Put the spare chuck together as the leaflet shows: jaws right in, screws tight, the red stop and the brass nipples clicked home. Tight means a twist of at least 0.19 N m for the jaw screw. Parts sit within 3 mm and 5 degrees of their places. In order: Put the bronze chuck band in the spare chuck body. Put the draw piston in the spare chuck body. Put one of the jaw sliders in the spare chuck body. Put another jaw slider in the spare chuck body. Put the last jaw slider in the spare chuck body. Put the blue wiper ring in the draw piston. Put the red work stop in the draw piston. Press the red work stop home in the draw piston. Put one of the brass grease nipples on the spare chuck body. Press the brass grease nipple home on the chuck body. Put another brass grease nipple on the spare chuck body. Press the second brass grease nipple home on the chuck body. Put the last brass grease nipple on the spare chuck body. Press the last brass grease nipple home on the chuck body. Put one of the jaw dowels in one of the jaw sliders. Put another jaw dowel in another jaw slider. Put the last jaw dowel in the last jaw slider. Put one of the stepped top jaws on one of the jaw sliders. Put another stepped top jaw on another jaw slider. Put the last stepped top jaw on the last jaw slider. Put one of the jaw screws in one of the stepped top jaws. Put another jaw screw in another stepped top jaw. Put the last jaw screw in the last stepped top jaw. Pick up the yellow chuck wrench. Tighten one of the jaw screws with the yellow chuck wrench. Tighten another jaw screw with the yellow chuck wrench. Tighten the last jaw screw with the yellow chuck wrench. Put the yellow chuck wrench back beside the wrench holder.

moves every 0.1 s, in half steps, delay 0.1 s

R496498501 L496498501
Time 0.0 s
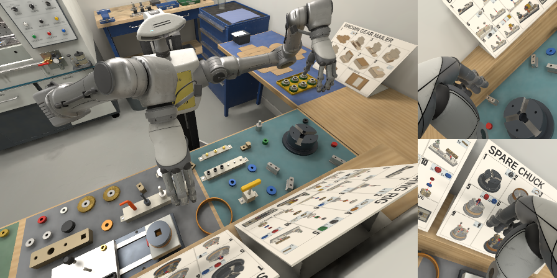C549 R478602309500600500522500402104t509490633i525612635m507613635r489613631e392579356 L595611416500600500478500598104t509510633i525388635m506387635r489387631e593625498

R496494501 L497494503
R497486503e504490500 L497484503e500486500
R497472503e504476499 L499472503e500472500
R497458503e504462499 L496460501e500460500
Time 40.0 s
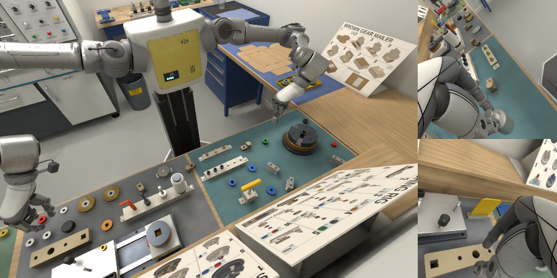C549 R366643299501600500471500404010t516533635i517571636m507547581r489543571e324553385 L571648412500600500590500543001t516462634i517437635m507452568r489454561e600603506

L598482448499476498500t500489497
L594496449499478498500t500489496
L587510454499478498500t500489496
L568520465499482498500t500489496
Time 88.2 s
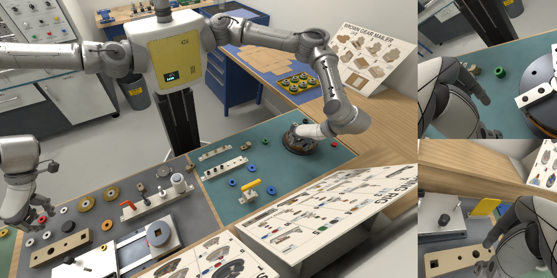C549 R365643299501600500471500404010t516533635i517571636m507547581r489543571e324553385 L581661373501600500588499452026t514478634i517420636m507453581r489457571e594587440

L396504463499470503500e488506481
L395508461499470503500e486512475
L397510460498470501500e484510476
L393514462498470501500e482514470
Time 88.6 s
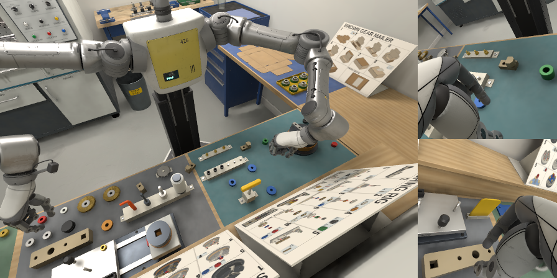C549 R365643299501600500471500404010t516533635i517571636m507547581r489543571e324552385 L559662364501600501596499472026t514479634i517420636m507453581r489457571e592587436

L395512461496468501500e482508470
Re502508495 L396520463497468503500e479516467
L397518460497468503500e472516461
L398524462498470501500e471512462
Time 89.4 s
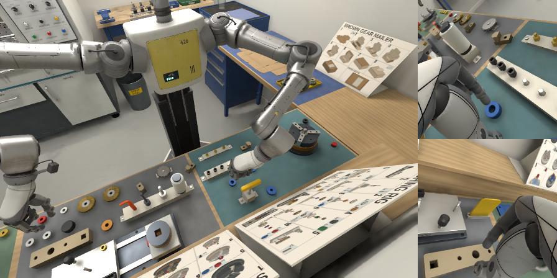C549 R365643299501600500471500404010t516533635i517571636m507547581r489543571e324552385 L518672348501600501599499514026t514479634i517420636m507453581r489457571e582591421

L471526492496488501500
L491514499
L498506501498498501500
L501500502
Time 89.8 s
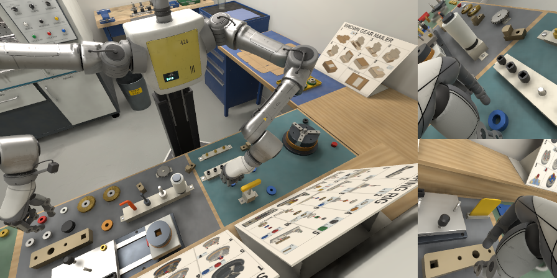C549 R366643299501600500471500404010t516533635i517571636m507547581r489543571e324552385 L512676345500600500598500522026t514479634i517420636m507453581r489457571e579593418

hold
hold
L501506504
L501514504
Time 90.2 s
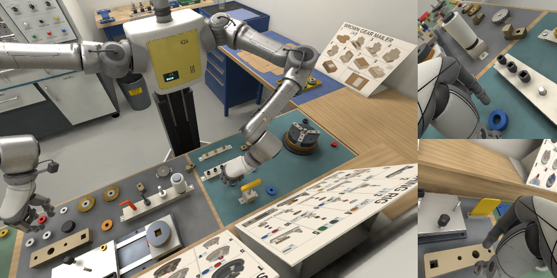C549 R365643299501600500471500404010t516533635i517571636m507547581r489543571e324552385 L512677345500600500598500522026t514479634i517420636m507453581r489457571e578593418

L501518504
L501518504
hold
L499502503
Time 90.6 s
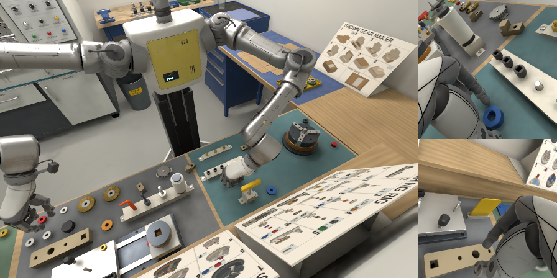C549 R365643299501600500471500404010t516533635i517571636m507547581r489543571e324552385 L512680345500600500598500522026t514479634i517420636m507453581r489457571e578596418

hold
Lt501495500i500504500
L501498504t501494500i500506500
Lt501494500i500506500
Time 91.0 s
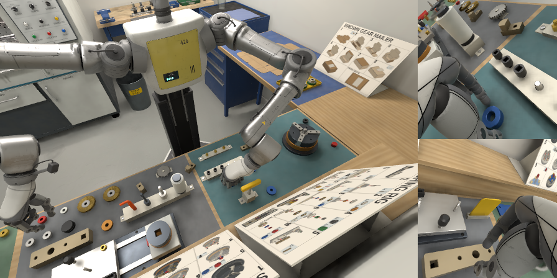C549 R365643299501600500471500404010t516533635i517571636m507547581r489543571e324552385 L512681345500600500598500522023t514476634i517422636m507453581r489457571e578596418

Lt501495500i500506500
Lt501496500i500506500
Lt500499500i499504500
Lt500496499i500505498m500500499r500500499
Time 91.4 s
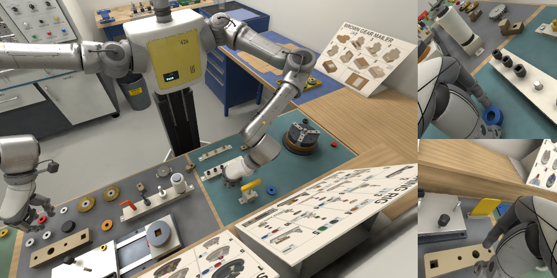C549 R365643299501600500471500404010t516533635i517571636m507547581r489543571e324552385 L512680346500600500598500522015t515472635i517427636m507453581r489457571e578596418

Lt501491498i501509497m500500497r500500497
Lt501488497i502511497m500500496
Lt501488497r500500497
L501494502t501488497i502511497m500500497r500500497
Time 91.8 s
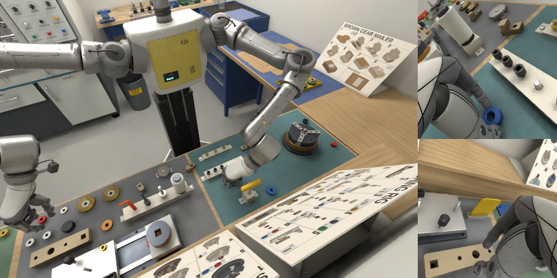C549 R365643299501600500471500404010t516533635i517571636m507547581r489543571e324552385 L512681346500600500598500522014t515471634i517429635m507453577r489457569e578596418

L501486502t500489497i501512497m500500497r500500497
L501476502t501489497m500500497r500499497
L500468504t500489497m500500497r500499497
L505460507t501489497m500500497r500499497
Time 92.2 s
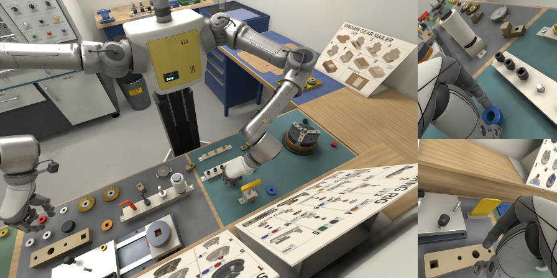C549 R365643299501600500471500404010t516533635i517571636m507547581r489543571e324552385 L512678345500600500598500522014t515471634i516429635m507453574r489456565e578595418

L515452511500498500500t501489497m500500497r500499497e515466511
L534448521500496500500t501489497m500500497
L557446536500494500500t501489498m500499497r500499498
L576450548500494500500t500489498r500498499
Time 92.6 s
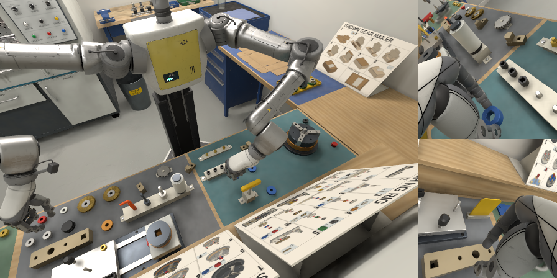C549 R365643299501600500471500404010t516533635i517571636m507547581r489543571e324553385 L516668348501600500597500524014t515471634i516429635m507452569r489455561e582588421

L586458553500494500500t500489497e547468568
L589468554503494501500t500488497e543476569
L589472554503494501500t500488497e538480571
L590478556502494499500t500488497e536486572
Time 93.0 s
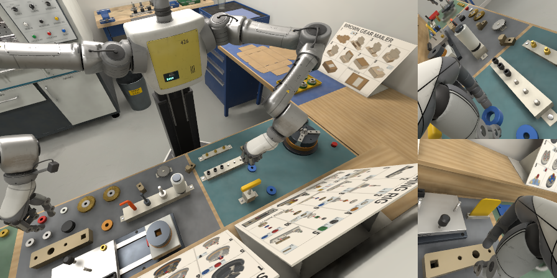C549 R366642299501600500471500404010t516533635i517571636m507547581r489543571e324552385 L534660358500600500596500528014t515471634i516429635m507452568r489453560e592581436

L592480557502496499500t500488497e530482574
L592482557500494500500t500488497e527486571
L592484557500494500500t500488497e523488572
L592486557502494499500t500488497e519490566
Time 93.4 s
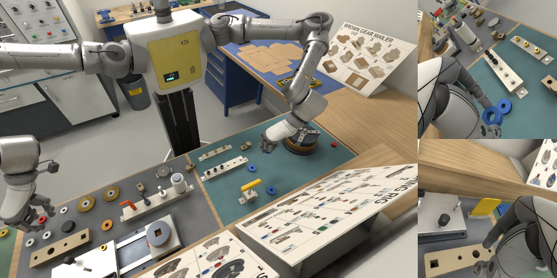C549 R365642299501600500471500404010t516533635i517571636m507547581r489543571e324553385 L552656369500600499595500532014t515471634i516429635m507452568r489453560e599578452

L595490558503494501500t500488497e515492567
L592490557501494502500t500488497e512490564
L592492557502494499500t500488497e509492557
L592492557502494499500t500488497e506490549
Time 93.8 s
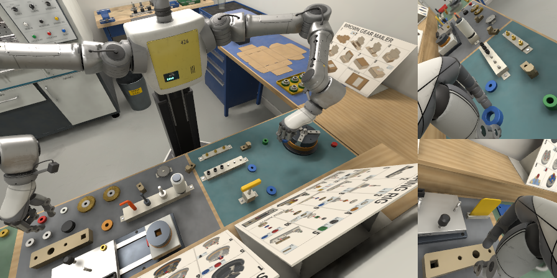C549 R366643299501600500471500404010t516533635i517571636m507547581r489543571e324553385 L571654381500600499593500536014t515471634i516429635m507452568r489453560e603575467

L592494557502494499500t499488497
L589496554500494500500t499488497
L581500550t499488497
L564504540502496499500t499488497
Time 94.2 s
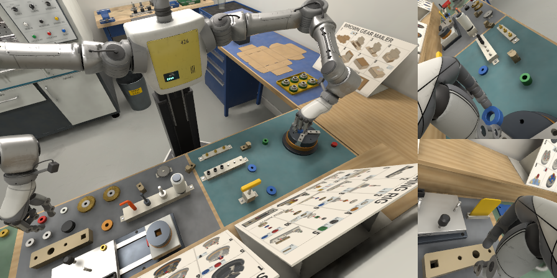C549 R366642299501600500471500404010t516533635i517571636m507547581r489543571e324553385 L590653392500600500592500540014t515471634i516429635m507452568r489453560e604573479

L542506527t499488497
L523504515t499488497
Lt499488497
Lt499488497
